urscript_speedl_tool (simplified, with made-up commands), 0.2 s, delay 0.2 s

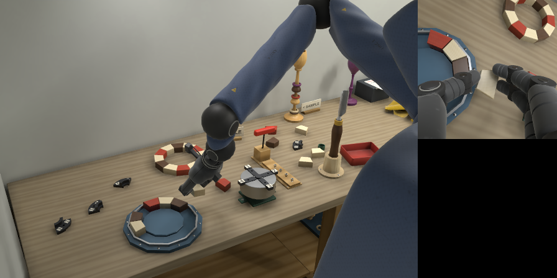R -47 801 1130, -28 81 51, 69 -20 70, 22, tips 0 -23 176, 15 17 176, -15 26 178. Base. Camera 1717, 0 49 87, 100 0 0

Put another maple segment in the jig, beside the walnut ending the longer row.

speedl(in_tool([-0.032, -0.063, 0.010, -0.07, -0.03, 0.08]), a=5)
rq_move(243)
set_thumb([0.000, 0.000, 0.000])
set_index([0.000, 0.000, 0.000])
set_middle([0.000, 0.000, 0.000])
set_base([0.000, 0.000, 0.00])
